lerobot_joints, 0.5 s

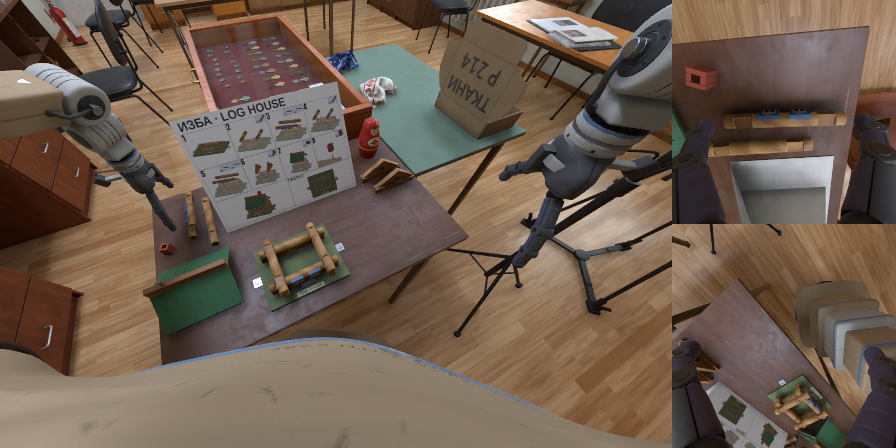R joints 139 35 -126 121 -66 30 0, 338 -267 256, 0 0 -100, -99 17 0, 126, tips 0 -90 136, 0 88 138. L joints 98 47 -125 61 -65 18 -44, 438 496 69, 0 0 -100, 88 48 0, 126, tips 0 80 143, 0 -80 143. Torso joints 520. Base. Head 5 57. Camera 90 7 576, 54 5 -84, 9 -100 0
{"right_j1.pos": 138.9, "right_j2.pos": 35.3, "right_j3.pos": -125.8, "right_j4.pos": 120.9, "right_j5.pos": -65.9, "right_j6.pos": 29.8, "right_j7.pos": -0.4, "right_grip.pos": 100, "right_thumb_x.pos": 0.0, "right_thumb_y.pos": -89.5, "right_thumb_z.pos": 136.4, "right_index_x.pos": 0.0, "right_index_y.pos": 88.3, "right_index_z.pos": 137.7, "left_j1.pos": 97.8, "left_j2.pos": 46.9, "left_j3.pos": -124.9, "left_j4.pos": 61.3, "left_j5.pos": -65.1, "left_j6.pos": 18.1, "left_j7.pos": -44.4, "left_grip.pos": 100, "left_thumb_x.pos": 0.0, "left_thumb_y.pos": 80.0, "left_thumb_z.pos": 142.9, "left_index_x.pos": 0.0, "left_index_y.pos": -80.4, "left_index_z.pos": 143.4, "t1.pos": 520.3, "forward.pos": 0.0, "left.pos": 0.0, "turn_left.pos": 0.0, "pan.pos": 5.0, "tilt.pos": 57.0}

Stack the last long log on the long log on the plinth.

{"right_j1.pos": 138.9, "right_j2.pos": 35.3, "right_j3.pos": -125.8, "right_j4.pos": 121.0, "right_j5.pos": -65.9, "right_j6.pos": 29.7, "right_j7.pos": -0.3, "right_grip.pos": 100, "right_thumb_x.pos": 0.0, "right_thumb_y.pos": -89.4, "right_thumb_z.pos": 136.4, "right_index_x.pos": 0.0, "right_index_y.pos": 88.2, "right_index_z.pos": 137.8, "left_j1.pos": 101.7, "left_j2.pos": 51.4, "left_j3.pos": -125.3, "left_j4.pos": 75.3, "left_j5.pos": -65.2, "left_j6.pos": 13.7, "left_j7.pos": -53.2, "left_grip.pos": 93, "left_thumb_x.pos": 0.0, "left_thumb_y.pos": 67.1, "left_thumb_z.pos": 145.9, "left_index_x.pos": 0.0, "left_index_y.pos": -68.0, "left_index_z.pos": 146.4, "t1.pos": 520.3, "forward.pos": 0.0, "left.pos": 0.0, "turn_left.pos": 0.0, "pan.pos": 5.0, "tilt.pos": 57.0}
